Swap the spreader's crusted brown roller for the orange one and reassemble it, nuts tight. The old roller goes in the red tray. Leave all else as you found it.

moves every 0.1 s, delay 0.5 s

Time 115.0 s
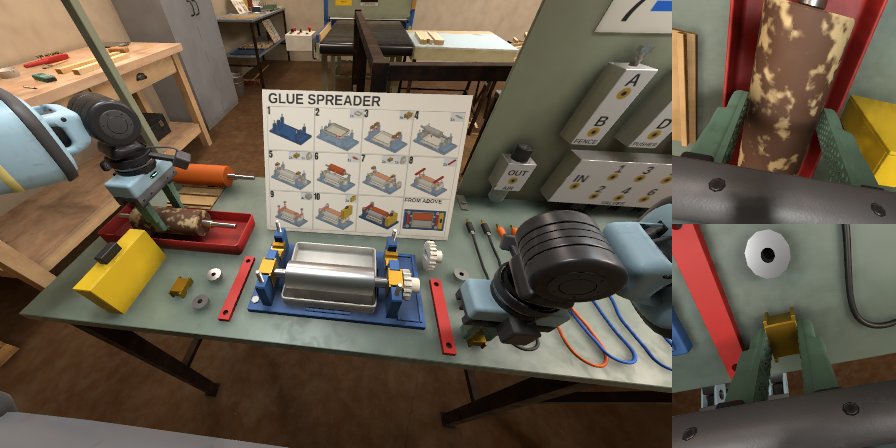C546 R556603288500600500599500489022e627535260 L408593348500600500488500401056e372534279 E506546

L500504500
hold
R500500500 L500498500
hold
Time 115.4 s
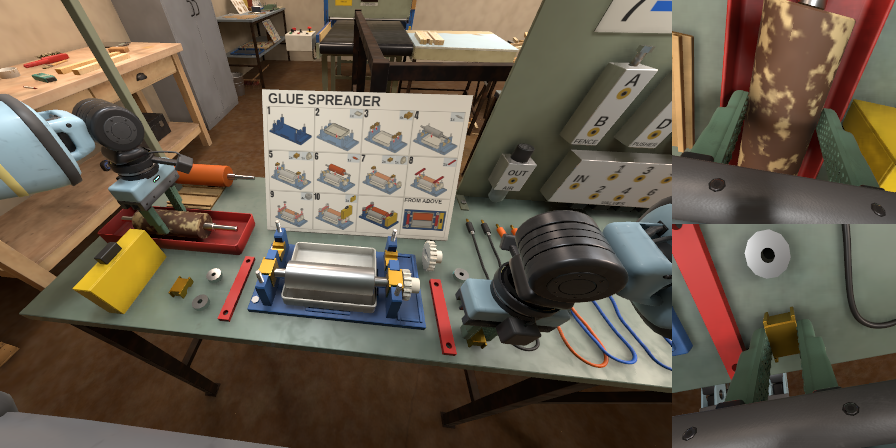C546 R556603288500600500599500489022e627535260 L408595348500600500488500401056e372535279 E506546

hold
hold
hold
hold
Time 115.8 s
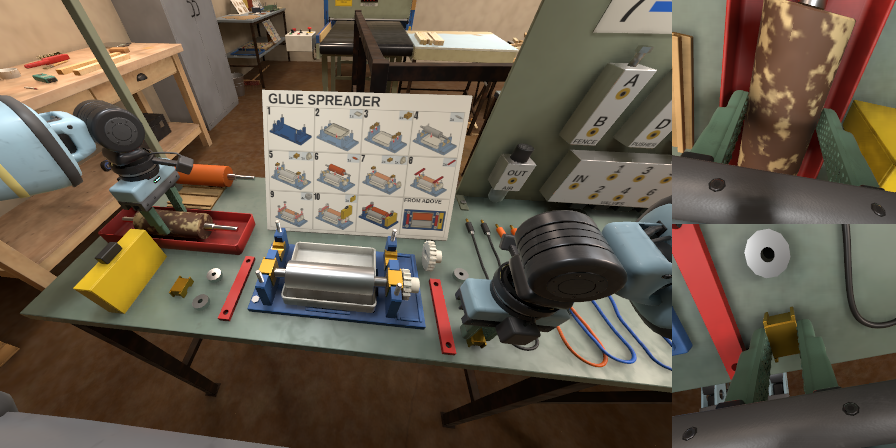C546 R556603288500600500599500489022e626535260 L408595348500600500488500401056e372535280 E506546

L500500499500500500510
L500500499500500500508
hold
hold
L500498500
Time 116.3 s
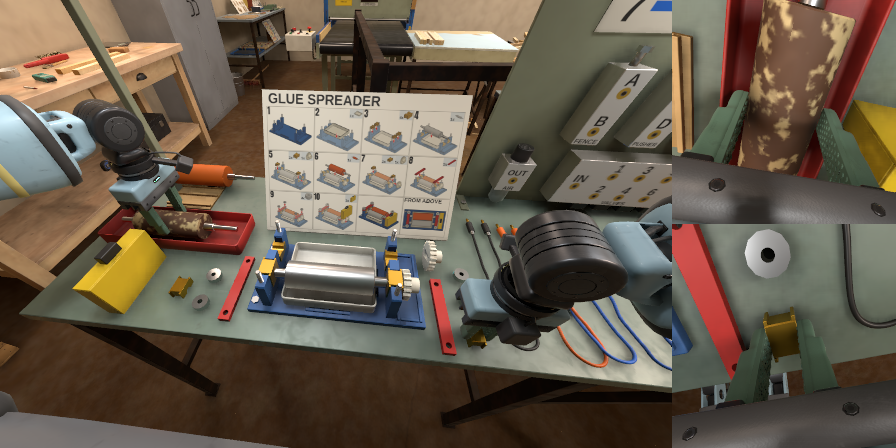C546 R556603288500600500599500489022e627535260 L408595348500600500488500401056e372535279 E506546

L500491500
L500479501502500500514
L500466502505500499500
L500459505508499499500
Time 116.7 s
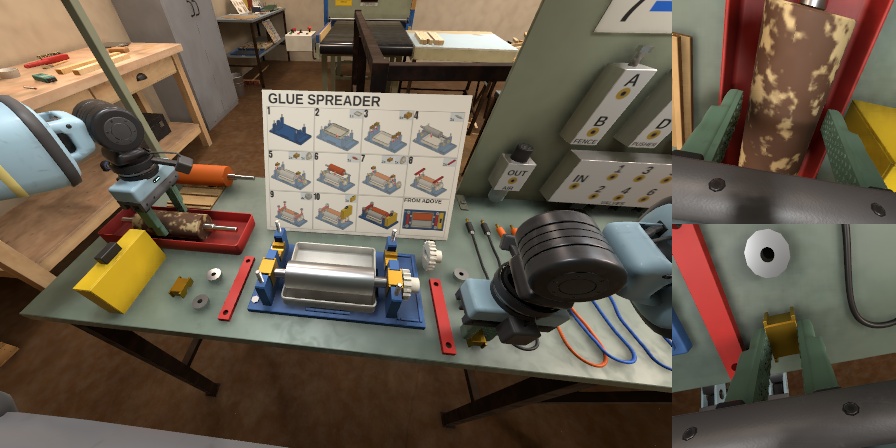C546 R556603288500600500599500489022e626535260 L408595348500600500488500401064e372535279 E506546

L500457513511499499500
L498465523512500499500e502488500
L496480534511500499500e508490507
L495495542510499499500
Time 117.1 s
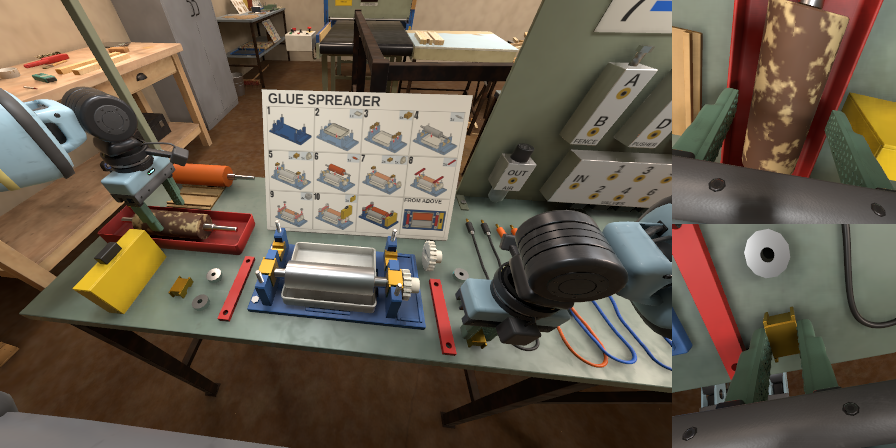C546 R556603288500600500599500489022e626535260 L408588348500600502488502401078e372534279 E506546

L495503545509499499500
L495505544509500500500
L496506543509500500500
L496505539508500500500
